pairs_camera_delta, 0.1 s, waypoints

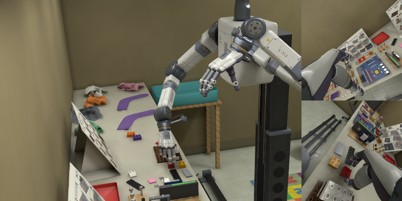R 97 285 1863, 7 94 34, 9 33 -94, 42, tips 15 18 124, 24 76 125, 6 75 125, -10 40 66, -21 39 60. L 231 -36 1269, 7 94 34, 98 -12 14, 96, tips 15 12 123, 21 -106 124, 4 -106 125, -13 -107 122, -28 -104 102. Base. Camera 948, -7 -94 -34

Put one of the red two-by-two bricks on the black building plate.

R: position x=+1 y=+15 z=+4 grip=+1 thumb thumb_x=+0 thumb_y=-1 thumb_z=-1 index index_x=+0 index_y=+0 index_z=+0 middle middle_x=+0 middle_y=+0 middle_z=+0 ring ring_x=+0 ring_y=+0 ring_z=+0 little little_x=+1 little_y=+0 little_z=-1 | L: position x=+0 y=+1 z=+0 | base forward=+0 left=+0 turn_left=+0.0
